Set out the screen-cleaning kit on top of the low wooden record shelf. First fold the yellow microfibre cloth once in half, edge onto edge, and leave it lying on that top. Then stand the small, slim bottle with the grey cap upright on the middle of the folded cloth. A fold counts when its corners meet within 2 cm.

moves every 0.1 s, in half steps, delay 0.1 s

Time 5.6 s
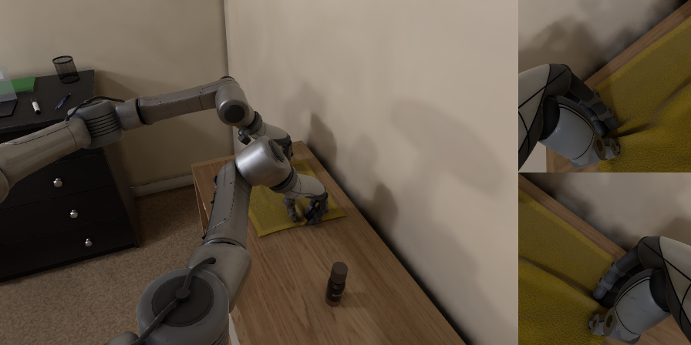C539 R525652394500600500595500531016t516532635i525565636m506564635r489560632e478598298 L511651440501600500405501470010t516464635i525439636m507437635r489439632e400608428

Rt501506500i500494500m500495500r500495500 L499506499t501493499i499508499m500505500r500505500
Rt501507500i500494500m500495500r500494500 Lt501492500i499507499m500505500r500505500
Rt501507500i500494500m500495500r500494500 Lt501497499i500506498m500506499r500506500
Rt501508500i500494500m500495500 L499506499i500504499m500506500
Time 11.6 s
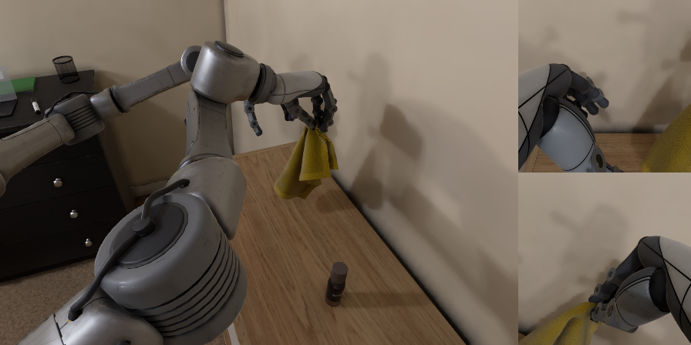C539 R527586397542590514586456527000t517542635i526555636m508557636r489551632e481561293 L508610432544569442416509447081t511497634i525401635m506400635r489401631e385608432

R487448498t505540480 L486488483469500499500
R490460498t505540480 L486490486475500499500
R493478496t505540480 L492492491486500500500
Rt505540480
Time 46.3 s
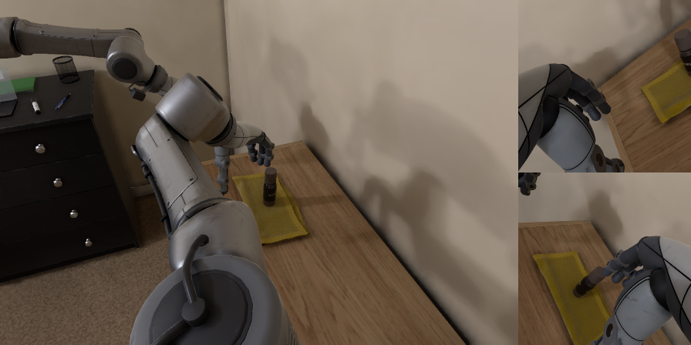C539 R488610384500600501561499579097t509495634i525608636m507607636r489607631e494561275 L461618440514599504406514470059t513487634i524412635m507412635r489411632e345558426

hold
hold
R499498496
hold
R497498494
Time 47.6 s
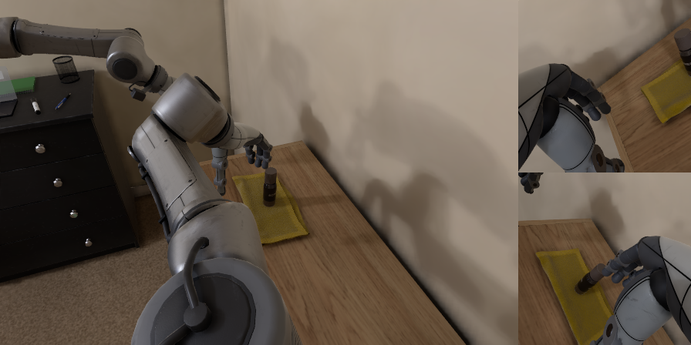C539 R488611383499600500561500579097t509495634i525608636m507607636r489607631e494561274 L461618440514599504406514470059t513487634i524412635m507412635r489411632e345558426

hold
hold
hold
hold
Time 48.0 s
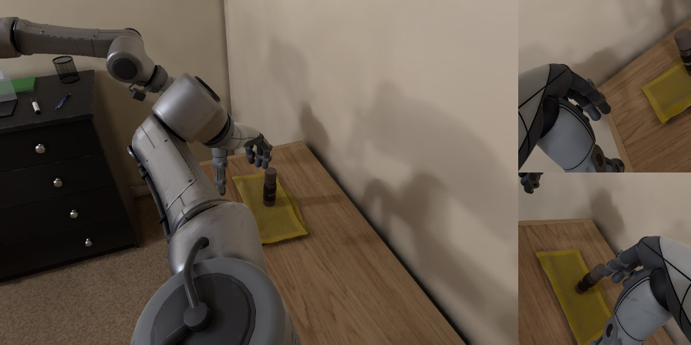C539 R488611383499600500561500579097t509495634i525608636m507607636r489607631e494561274 L461618440514599504406514470059t513487634i524412635m507412635r489411632e345558426

done
